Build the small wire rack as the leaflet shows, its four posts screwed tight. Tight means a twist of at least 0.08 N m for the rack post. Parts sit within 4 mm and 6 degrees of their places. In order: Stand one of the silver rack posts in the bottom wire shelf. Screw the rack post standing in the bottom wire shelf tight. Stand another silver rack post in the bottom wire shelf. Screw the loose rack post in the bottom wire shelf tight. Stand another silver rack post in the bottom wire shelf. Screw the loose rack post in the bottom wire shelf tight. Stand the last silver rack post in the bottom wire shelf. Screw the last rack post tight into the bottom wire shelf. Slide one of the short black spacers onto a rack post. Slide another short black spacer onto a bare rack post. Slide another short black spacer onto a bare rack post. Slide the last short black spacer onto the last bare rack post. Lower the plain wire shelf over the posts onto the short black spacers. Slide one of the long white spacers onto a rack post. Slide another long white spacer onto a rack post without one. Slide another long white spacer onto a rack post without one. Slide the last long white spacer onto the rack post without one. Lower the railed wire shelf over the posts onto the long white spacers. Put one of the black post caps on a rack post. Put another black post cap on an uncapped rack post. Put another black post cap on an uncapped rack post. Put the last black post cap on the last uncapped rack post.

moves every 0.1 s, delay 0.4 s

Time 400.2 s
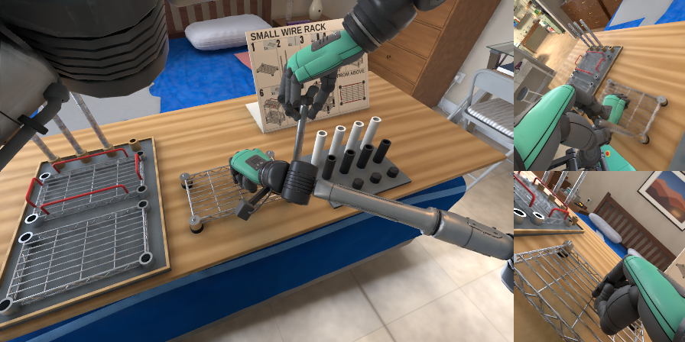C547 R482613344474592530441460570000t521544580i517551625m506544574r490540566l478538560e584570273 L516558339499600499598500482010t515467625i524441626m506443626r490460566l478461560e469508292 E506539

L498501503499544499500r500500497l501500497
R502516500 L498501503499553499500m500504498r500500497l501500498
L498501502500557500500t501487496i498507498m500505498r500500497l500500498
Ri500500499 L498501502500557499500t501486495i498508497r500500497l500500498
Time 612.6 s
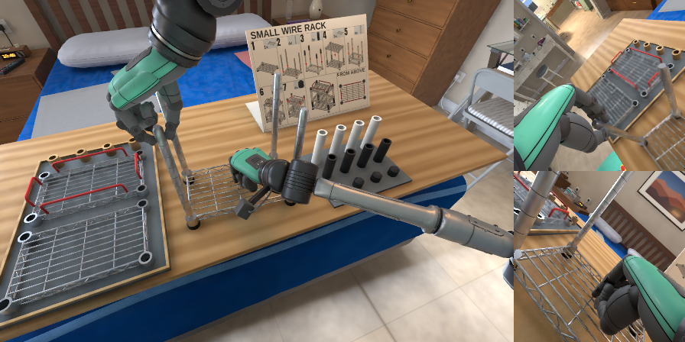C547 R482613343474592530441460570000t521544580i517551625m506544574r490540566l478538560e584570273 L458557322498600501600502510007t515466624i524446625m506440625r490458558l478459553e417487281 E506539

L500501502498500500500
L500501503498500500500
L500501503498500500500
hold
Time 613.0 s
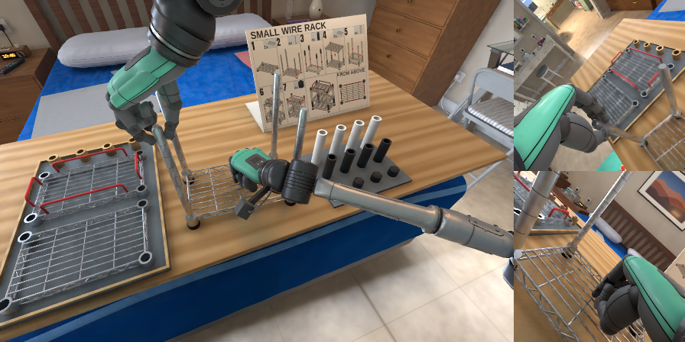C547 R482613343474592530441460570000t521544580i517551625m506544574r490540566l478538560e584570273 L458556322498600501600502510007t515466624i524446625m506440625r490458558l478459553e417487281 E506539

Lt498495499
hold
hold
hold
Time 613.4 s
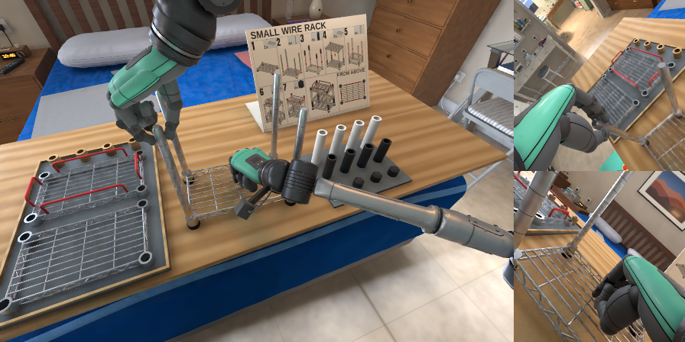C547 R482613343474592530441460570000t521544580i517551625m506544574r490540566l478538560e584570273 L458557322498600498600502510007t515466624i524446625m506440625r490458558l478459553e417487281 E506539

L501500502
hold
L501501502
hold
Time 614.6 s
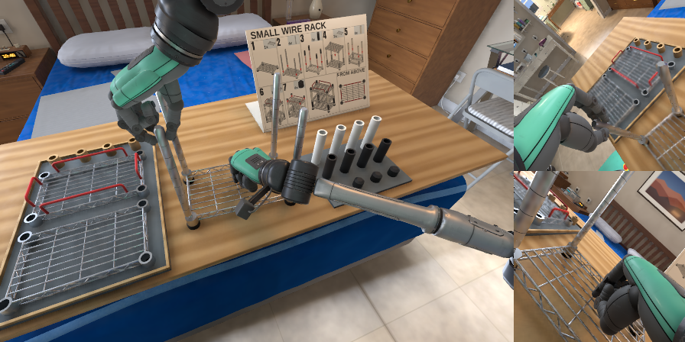C547 R482613343474592530441460570000t521544580i517551625m506544574r490540566l478538560e584570273 L458557322498600498600502510007t514466624i524446625m506440625r490458558l478459553e417487281 E506539

hold
hold
hold
L499500502
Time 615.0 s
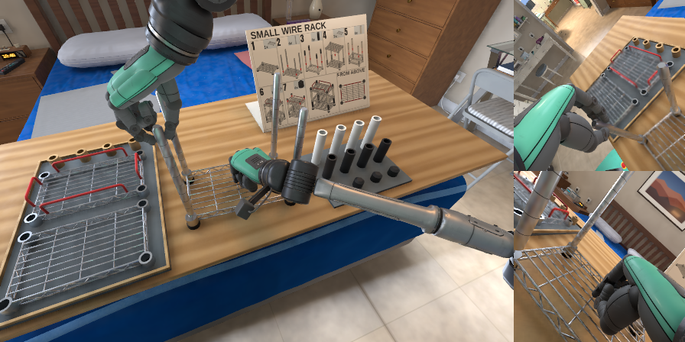C547 R482613343474592530441460570000t521544580i517551625m506544574r490540566l478538560e584570273 L458556322500600499600500510007t515466624i524446625m506440625r490458558l478459553e416487281 E506539

L498500502
hold
hold
hold
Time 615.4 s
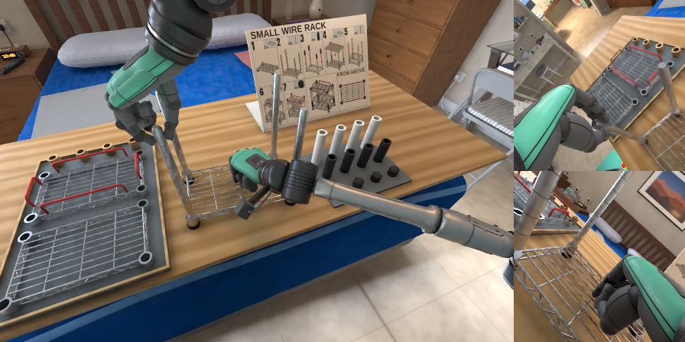C547 R482613343474592530441460570000t521544580i517551625m506544574r490540566l478538560e584570273 L458557322500600499600500510007t515466624i524446625m506440625r490458558l478459553e415487281 E506539

L500501502
L500502501
Ri500499499 L500503501
L500504501
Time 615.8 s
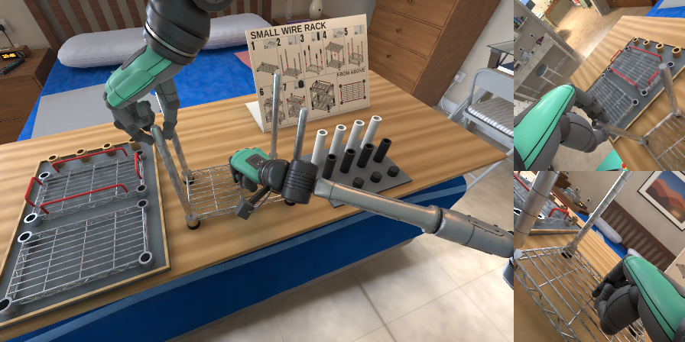C547 R482613343474592530441460570000t521544580i517551625m506544574r490540566l478538560e584570273 L457556322500600499600500510007t515466624i524446625m506440625r490458558l478459553e415487281 E506539

L500504501
L500504502
L500504502
L500504502
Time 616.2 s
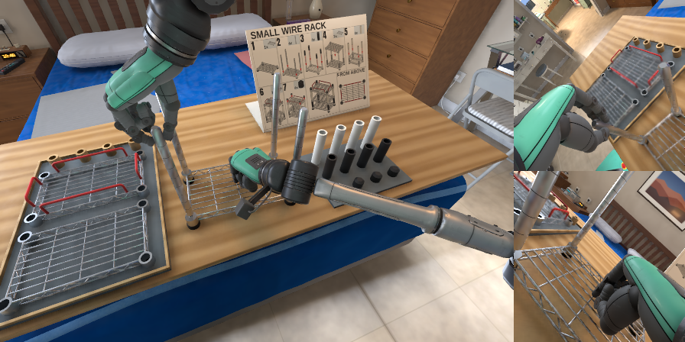C547 R482613343474592530441460570000t521544580i517551625m506544574r490540566l478538560e584570273 L457557322500600499600500510007t515466624i524446625m506440625r490458558l478459553e415488281 E506539

L499500502
Ri501498499
Lt499495499i499502500
hold
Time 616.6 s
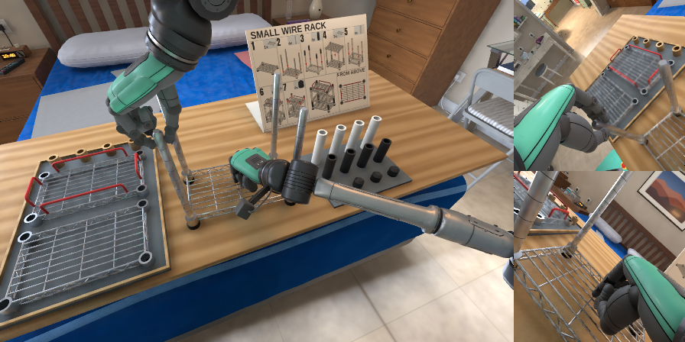C547 R482613343474592530441460570000t521544580i517551625m506544574r490540566l478538560e584570273 L457558322500600499600500510007t515466624i524446624m506441625r490458558l478459553e415488281 E506539

Ri500498499
hold
Lt500492498m500505498
L501501500500500500500t500491498i500502499r500499499l501500499
L502501499501501500500i500503499m500506498r500499498
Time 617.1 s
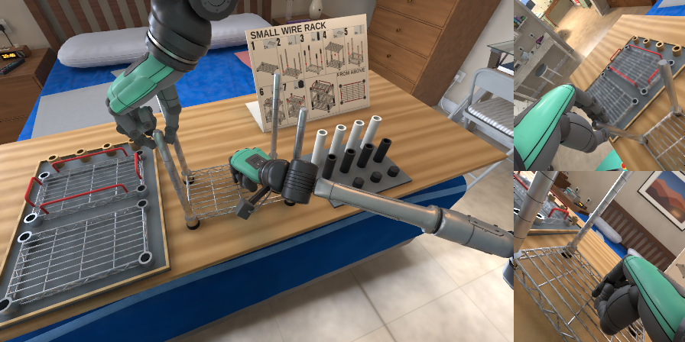C547 R482613343474592530441460570000t521544580i517551625m506544574r490540566l478538560e584570273 L457558322500600499600500510007t514467624i523447625m506441625r490458558l478459553e415488281 E506539

L501500499501504500500l500499498
L500500500500509500500
L500501500499517500500
L500501501499526500500
L500501501500537499500
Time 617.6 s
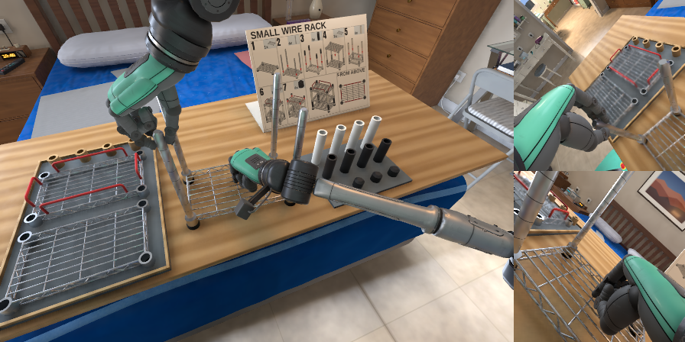C547 R481613343474592530441460570000t521544580i517550625m506544574r490540566l478538560e584570273 L458558321500600500600500509006t515465624i524447625m506441626r490457557l479459552e415488281 E506539

L500501501500545499500e472502483
L500501501500549499500e464510482
L500501501500549500500e457523484
Ri500499499 L500501501500549500500e452537485
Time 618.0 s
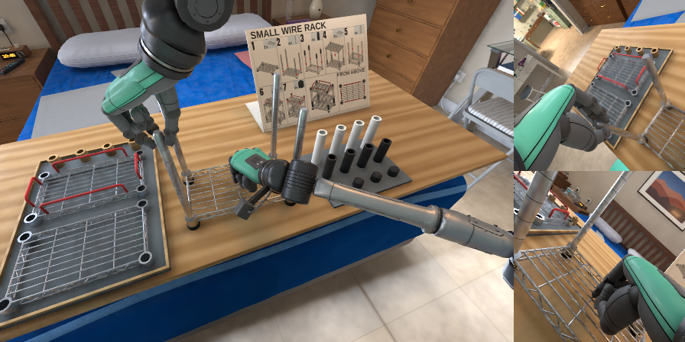C547 R481613343473592530440460570000t521544580i517550625m506544574r490540566l478538560e584570273 L458558321500600500598500481006t516466625i524447625m506441626r490457556l478458551e412488279 E506539

L499501501500549500500t498491497
L499501501500550500500
L499501501500550499500
L499501502500550499500
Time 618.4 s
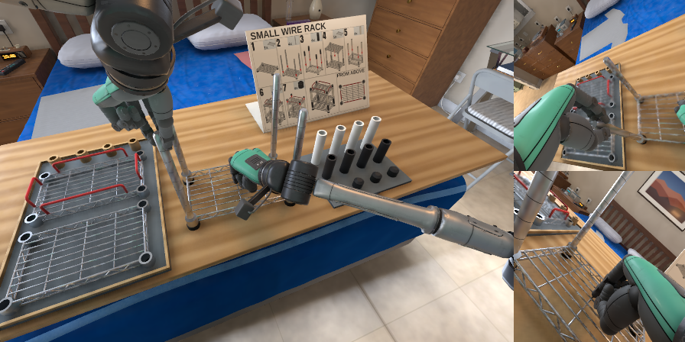C547 R481613343474592530440460570000t521544580i517550625m506544574r490540566l478538560e584570273 L458558321500600500566500425006t516466625i524447625m506441626r490457556l478458551e398492273 E506539

Ri500500499 L499501502500550499500
L499501502500550499500
L499501502500549499500e488521483
L499501503500549499500
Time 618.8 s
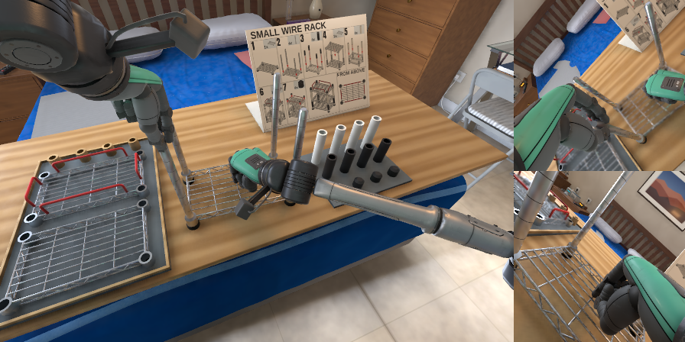C547 R481612343474592530440460570000t521544580i517550625m506544574r490540566l478538560e584570273 L458558321500600499503499400006t516466624i524447625m506441626r490457556l478458551e381508264 E506539

L499501503500550499500
L499501503500550499500
L499501503500550499500
L500501503500549499500t497492497e513489523
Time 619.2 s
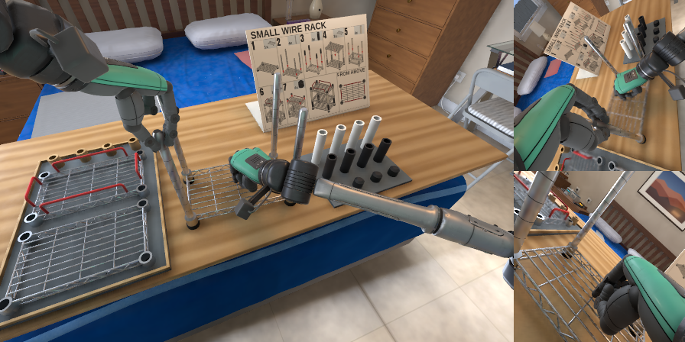C547 R481612343474592530440460570000t521544580i517551625m506544574r490540566l478538560e584570273 L458558320499600499439499421006t515466624i524447625m506441626r490457556l478458551e373520255 E506539

L500501504499550499500
L500501504499550499500
L500501504499550499500
L500501503499549499500e528492535
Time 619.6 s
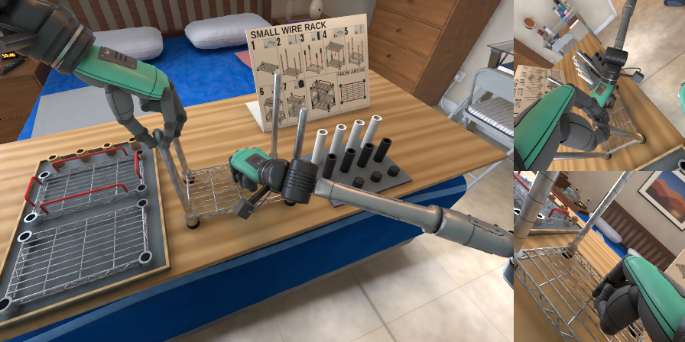C547 R482612343474592530441460570000t521544580i517551625m506544574r490540566l478538560e584570273 L457558320499600500403499478006t515466624i524447625m506441626r490457556l478458551e374520258 E506539

L501501503499550499500
L501501503499550499500e532492531
Ri500498499 L501501503500549500500
L502500503500542500500e528494522
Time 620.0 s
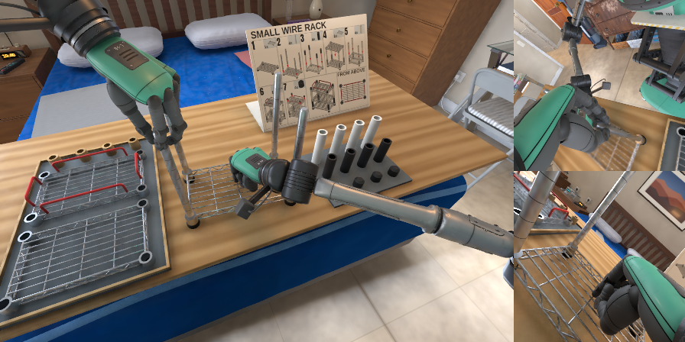C547 R482612344474592530441460570000t521544580i517551625m506544574r490540566l478538560e584570273 L457558320499600500410499544006t515467624i524448625m506442625r490457556l478458551e382516271 E506539

L502500503499533500500e523493516
L501500503499520500500
hold
L501501502t497491498i499504499m500505498
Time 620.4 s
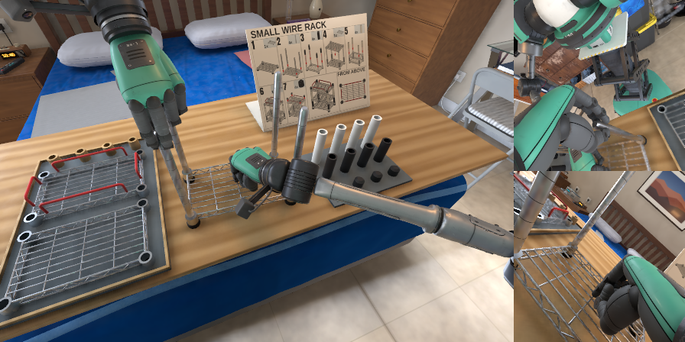C547 R482612343474592530441460570000t521544580i517551625m506544574r490540566l478538560e584569273 L457558320500600501458499591006t515467624i524448625m506442625r490457556l478458551e394514283 E506539

hold
Lt498493498i499503499m500504498
L501501502500498500500t500498499i500501499m500501499
L501501502500495500500t500501500i500499500m499500500
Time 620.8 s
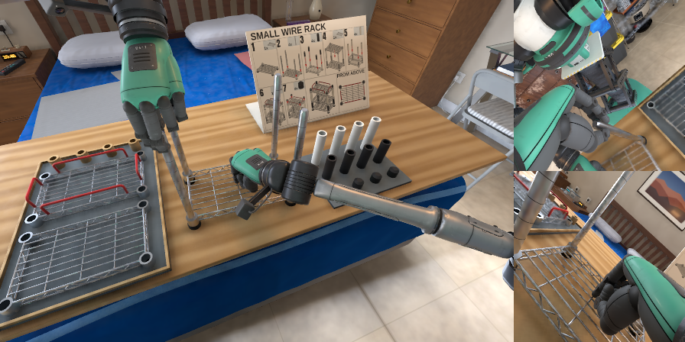C547 R482613344474592530441460570000t521544580i517551625m506544574r490540566l478538560e584570273 L457559321500600500480500598006t515466624i524447625m506441626r490457556l478458551e400513287 E506539

L501501502500487500500t500502500i500498500m500499500
L501501502500478500500t500502500i500498500m500498500e488499490
L501501502500463500500t500503500i500497500m500498500
L500501502500450500500t500505500i500493500m500495500r500501501l500501501
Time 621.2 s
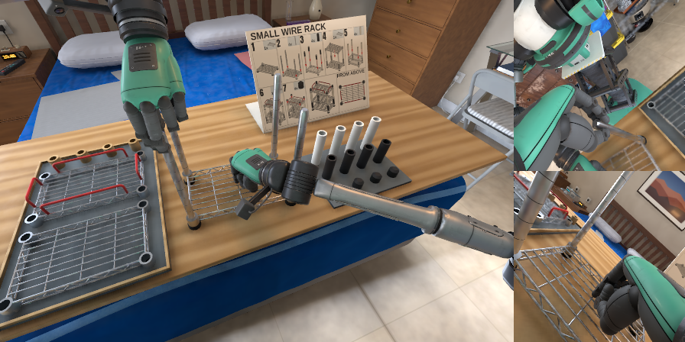C547 R482613344474592530441460570000t521544580i517551625m506544574r490540566l478538560e584570273 L457559321500600500478500598007t515467624i524447625m506440626r490457556l478458551e400513287 E506539

L500500502500443500500t500506500i500486500m500494500r500502504l500500503e463505464
L499500502500441500500t500503500i499486500r500501504l500501504
L500500501500441500500i499493500r500501503l501503504
L500501502501441500500i499500500r500501505l501502505e471511459
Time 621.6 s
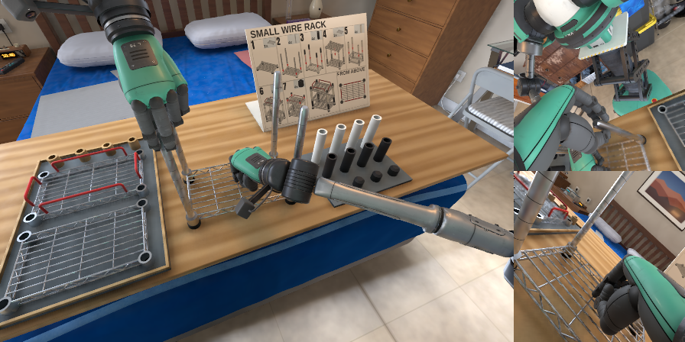C547 R482612343474592530441460570000t521544580i517551625m506544574r490540566l478538560e584569273 L458558320499600500443499582013t515470624i524444625m506438626r490457556l478458551e395512283 E506539

Ri500499499 L501501502501442500500i500503500
L501500502501443500500r500500504
L501501501500445500500l500500502
L501500502500447500500
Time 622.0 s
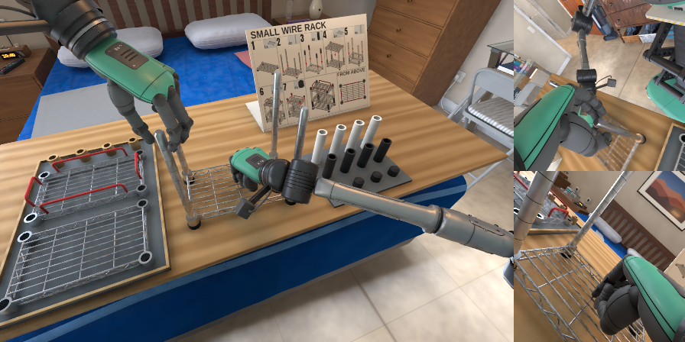C547 R482612344474592530441460570000t521544580i517550625m506544574r490540566l478538560e584570273 L458558321499600500401499514027t515474624i523430625m506433626r490459561l478461556e381516268 E506539

L501501502500448500500
L500501502500447500500
Ri500500499 L500501502500445500500
L500500503500443501500
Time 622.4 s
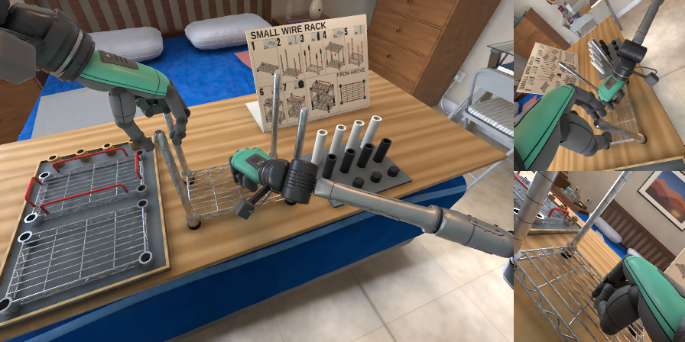C547 R482613344474592530441460570000t521544580i517551625m506544574r490540566l478538560e584570273 L458558321499600500420499440025t515474624i523433625m506433626r490460566l478461559e373520256 E506539

L500500503500441501500
L500501503500441501500
L501501503499440501500e549462538
L500501503499440502500e553465534
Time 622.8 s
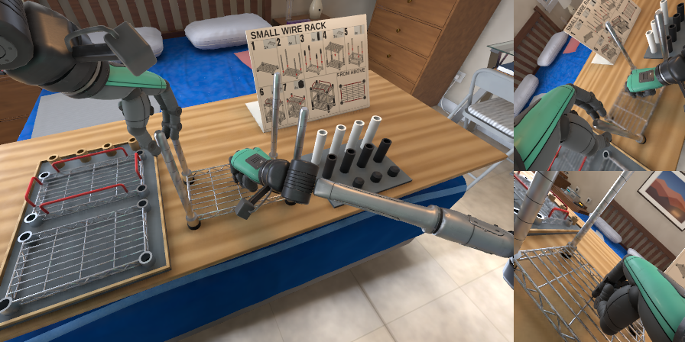C547 R482613344474592530441460570000t521544580i517551625m506544574r490540566l478538560e584570273 L458559320501600500482500402025t515473624i523433625m506433626r490460566l478461560e375516258 E506539

L500501502499440502500
L500501502499441502500e549477522
L500501502498446501500m500501499e543481515
L500500502499456501500t500495499i500501500m500503499l501500499
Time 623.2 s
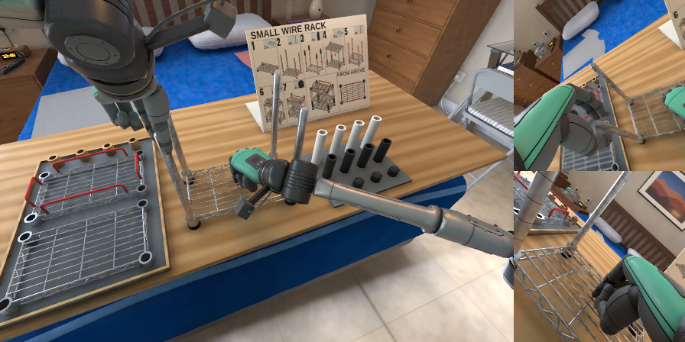C547 R482613343474592530441460570000t521544580i517551625m506544574r490540566l478538560e584570273 L459558321502600500560499420025t515473624i523433625m506433626r490460566l478461560e390501272 E506539

L501501501499469500500t500498500l501500500e521492505
L500501502499482500500m500501500
L500500502499491500500t500495499i500502499m500502499r500500499l500500499e509492498
Lt500501500i500499500m500499500r500500501l499500500
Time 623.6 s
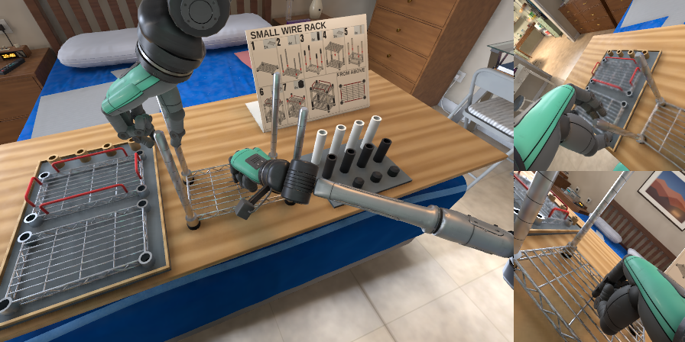C547 R481612343474592530441460570000t521544580i517551625m506544574r490540566l478538560e584570273 L458558321500600501599500485025t515473624i523433625m506433625r490460566l478461560e409491280 E506539

L500501502500499500500t500497499i500501500m500502500r500500499l500500499
L500501502t500494499i500503500m500503500r500500497l500500498
Lt501493498m500504499l501499497
Lt500503501i500500501m500499501r500500502l500500501
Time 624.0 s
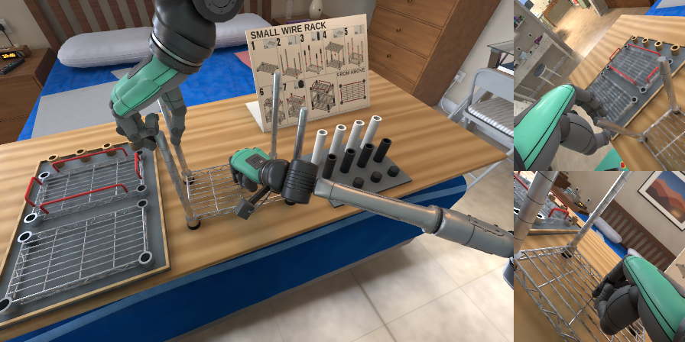C547 R482613343474592530441460570000t521544580i517551625m506544574r490540566l478538560e584570273 L459558321500600500600500510018t515469624i523435625m506436624r490460565l479461559e415489282 E506539

L499501500i500499501m500498501r500500502l500500502
L498501500i500503501r500500503
L498501500500501500500i500506500
Li500507499
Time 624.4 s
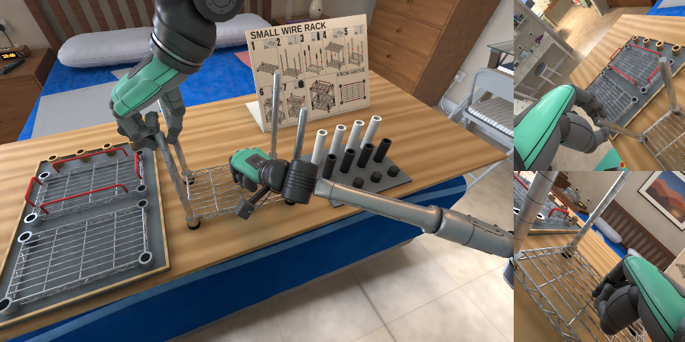C547 R482613343474592530441460570000t521544580i517551625m506544574r490540566l478538560e584570273 L459558321500600500600500510011t516464623i523437625m506438625r490460563l479460557e415488281 E506539

L500501502499501500500t500499500i500502499m500501500
L501501503499503500500t500494499i499503499m500503499r500500499
L501501502500505500500t501489497i499505498m500505498r500500497l500500497
Ri500499499 L500500502500510500500t501488497i499507498m500506498l501500497
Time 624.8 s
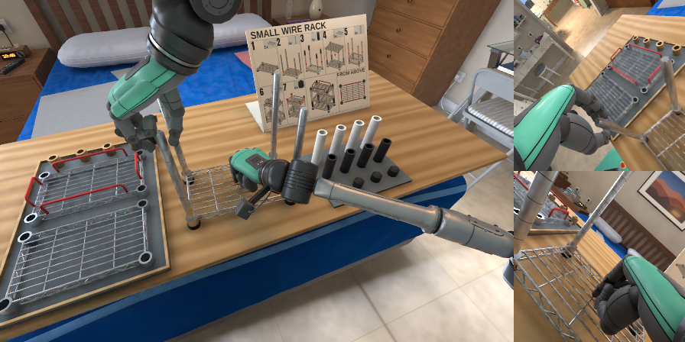C547 R482613343474592530441460570000t521544580i517551625m506544574r490540566l478538560e584570273 L458558320500600501600500509017t515470624i524439626m506436626r490460566l479461559e415488281 E506539

L499500502500519500500t501493498m500503499r500500497
L499500502500532500500t500497499i499505498m500500501r500500497l501499498
L499501501500545499500t500496499i499506498m499500500l500500498e472501483
L499501501500554499500t500494498m500501499r499500497l500500498
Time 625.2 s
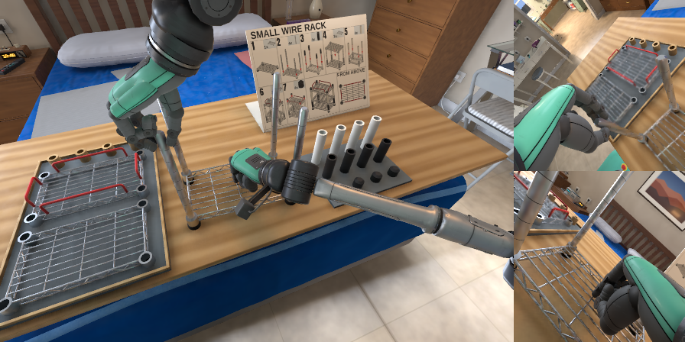C547 R482613343474592530441460570000t521544580i517551625m506544574r490540566l478538560e584570273 L458558320500600500600500504010t515465623i524440626m506440624r491460564l478461558e414488281 E506539

L499501501500558499500t501493498i499506498m500502499r499500497l500500498e450524479
L499501502500559500500t501491497i499507498l500499498e443542480
L498500503500559500500m500502499r500499497l500499498
L498500503500559500500t501491497i499508498m500503499l500499498
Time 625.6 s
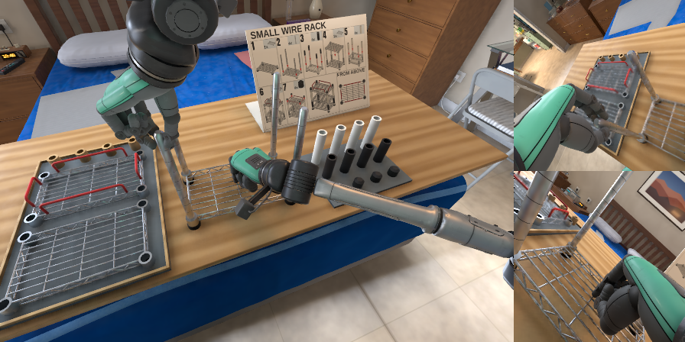C547 R482613343474592530441460570000t521544580i517551625m506544574r490540566l478538560e584570273 L458558320500600500590500456009t515465623i524441625m506441624r491460561l479460555e407489277 E506539

L499501503500559499500t501490497
Ri501498499 L500501503500558499500r500499499l500499499
L500501503500556499500
L500501503500554500500
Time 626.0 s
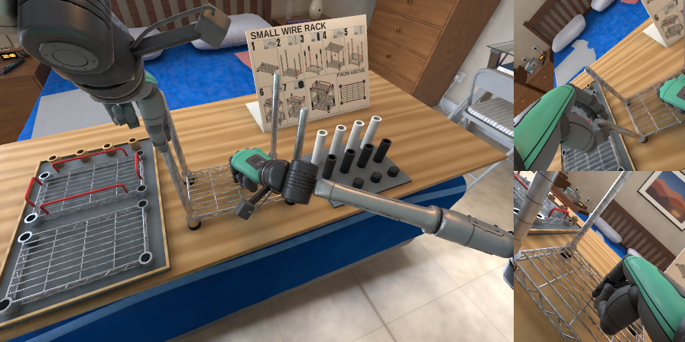C547 R482613344474592530441460570000t521544580i517551625m506544574r490540566l478538560e584570273 L458559320500600500528500404008t515465623i524441625m506442624r490460558l478459552e387502268 E506539

L500501504499553500500r500498499
Ri500498499 L500501504499554499500e502500505
L500501504499555499500e507494515
L500501504500556499500e512490523
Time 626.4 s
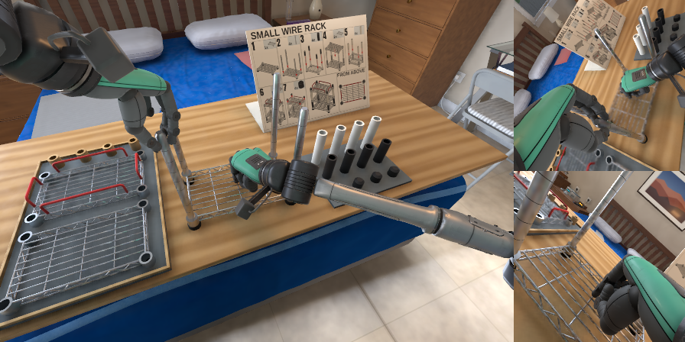C547 R482613344474592530441460570000t521544580i517551625m506544574r490540566l478538560e584570273 L458559321500600500451500413008t515465623i524442625m506442624r490459557l478458551e374519256 E506539

L501501503500557500500e520488534
L501501503499559500500
L502501503499560500500
L502501503499560500500e536490543
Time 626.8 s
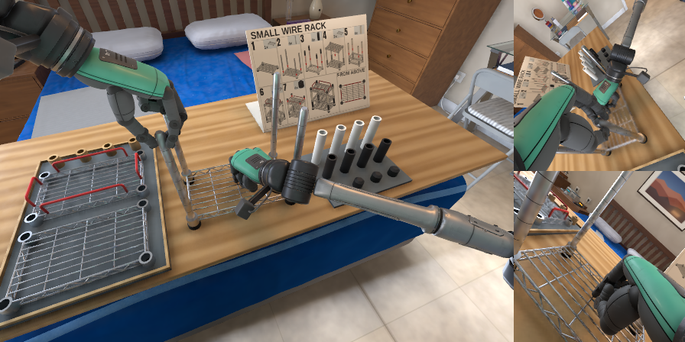C547 R482613344474592530441460570000t521544580i517551625m506544574r490540566l478538560e584570273 L458558321499600500405500470008t515465623i524442626m506443624r490457556l478458551e374521258 E506539

L502501502499559500500t501489497i498508498
L502501502499558501500e539492535
L502501501499550501500e534493527
L501501501499538501500t500491498i498507498e527491518
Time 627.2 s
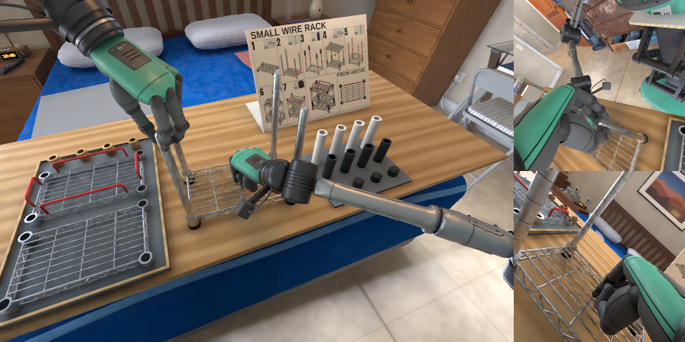C547 R482613344474592530441460570000t521544580i517551625m506544574r490540566l478538560e584570273 L458559321500600501412500548008t516465624i525442626m506443624r490457556l478458551e383517272 E506539

L501501501499520501500t500497499i499503499m500501500
L500501502499504502500t500501500i500500499m500499500
L500501502500489502500t500501500i500499500
L499501502500477501500t500502500i500499500m500498500
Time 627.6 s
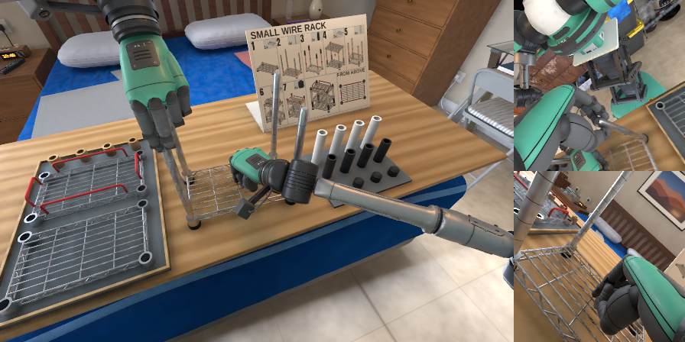C547 R482613344474592530441460570000t521544580i517551625m506544574r490540566l478538560e584570273 L459558321501600501467500594007t516465624i525441626m506443624r490457556l478458551e397514285 E506539

L499501502500462501500t500502500i500498500m500497500e476501481
L498501502500449501500t500504499i500496499m500496500
L498500502500443500500t500502500e463504464
L498501501500442500500t499502500i500496500r500501502l500501501
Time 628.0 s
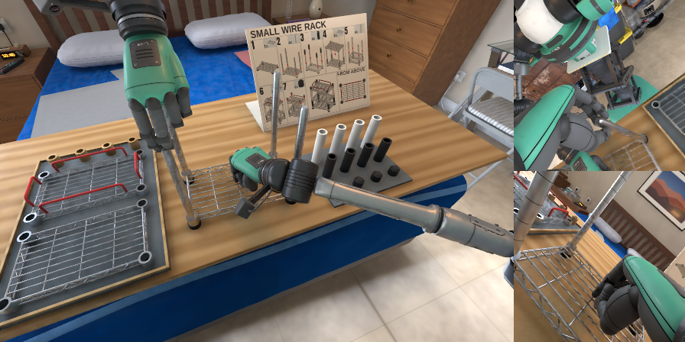C547 R482612343474592530441460570000t521544580i517551625m506544574r490540566l478538560e584569273 L459558321500600501468499595010t516466624i525439626m506442624r490457556l478458551e399512286 E506539

L498501501500442500500i499497500m500498501r500502504l500502504
Ri500499499 L499501501500441500500t499501500i499499500m500498501r500503505l501503504e471511459
L499501501500442500500t499502500m500498501r500501506l501501505
L500500501501444500500i500501500
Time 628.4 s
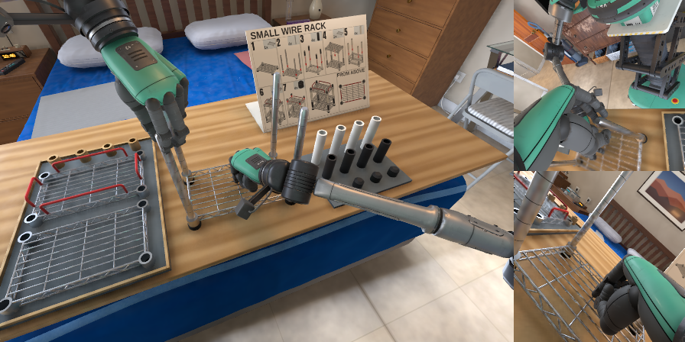C547 R482613344474592530441460570000t521544580i517551625m506544574r490540566l478538560e584570273 L458559321499600500414499552018t516470624i525436625m506438624r490457556l478458551e388514277 E506539

L499500501501445500500m500499501r500500504l500500503
L500500501500446500500
L500501501500446500500l500500502
L500501501500446500500t500500501r500500501
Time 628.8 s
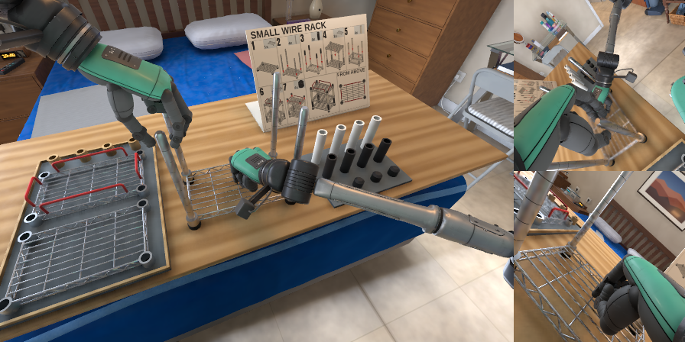C547 R482612344474592530441460570000t521544580i517551625m506544574r490540566l478538560e584570273 L458559321499600500404499473021t515471624i524434626m506436625r490460562l479461556e376518261 E506539

L500500501500445500500
L500500501500444501500e523463526
L500501502500442501500
L500501502499441502500e543454537
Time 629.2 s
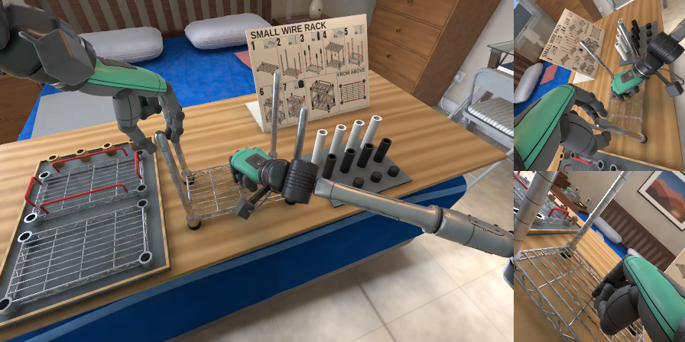C547 R482612343474592530441460570000t521544580i517551625m506544574r490540566l478538560e584570273 L458559321500600500448500415022t515472624i524435626m506435626r490460565l478461559e373520255 E506539

L500501502499441501500
L500501502499441502500e554462532
L500501502499440502500
L501500502499440502500e549480525
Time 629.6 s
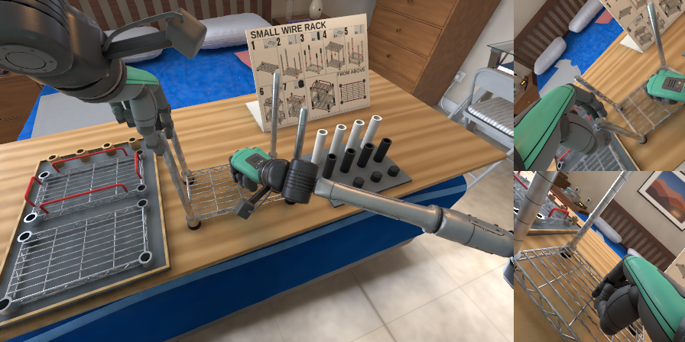C547 R482612343474592530441460570000t521544580i517551625m506544574r490540566l478538560e584570273 L458558320501600500524500403022t515472625i524435626m506435626r490460566l478461559e380508263 E506539

Ri500499499 L501501502499446501500t500498500i500502500m500501500e540487519
L501501502499457501500e532487510
L500501502499470500500
L500501502499482500500
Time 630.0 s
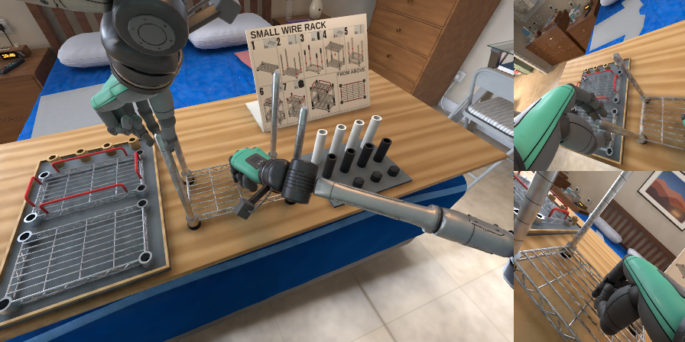C547 R482612343474592530441460570000t521544580i517551625m506544574r490540566l478538560e584570273 L458558320501600501587500451022t515472625i524435626m506435626r490460566l478461559e400494276 E506539

Ri500499499 L499501502499491500500
hold
L500501502500499500500
Le503497499
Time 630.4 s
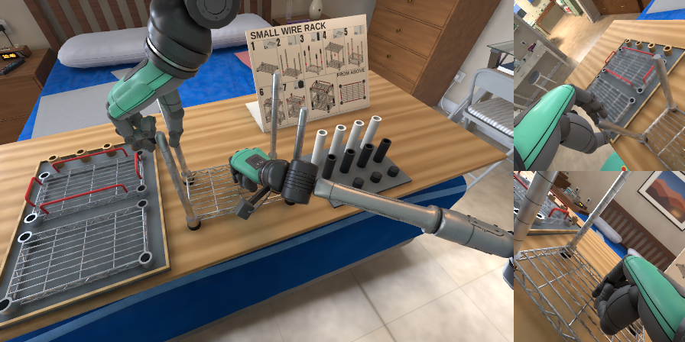C547 R481613343474592530441460570000t521544580i517551625m506544574r490540566l478538560e584570273 L458559320500600501600500504018t515470625i524436626m506436626r490460566l478461559e413490282 E506539

hold
hold
hold
L500500501t500494500i500506500m500505500
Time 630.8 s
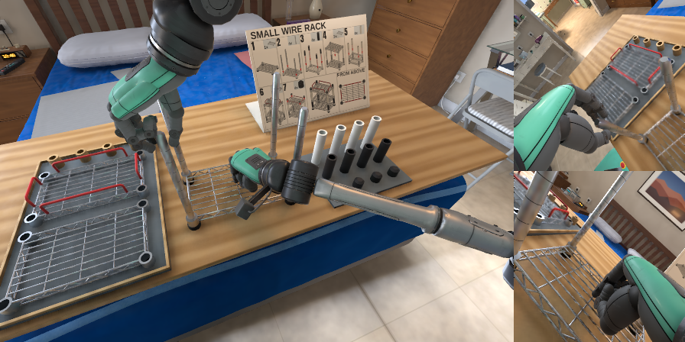C547 R482613343474592530441460570000t521544580i517551625m506544574r490540566l478538560e584570273 L458559320500600501600500510018t515470625i524437626m506436626r490460566l478461559e414490282 E506539

L500500501499501500500
L500501501t500494500i500506500m500506500
L500501502500502500500t500499499i499501499m500506499
L500501502500504500500m500506500
L500501502500508500500t500497499i499503499m500501500
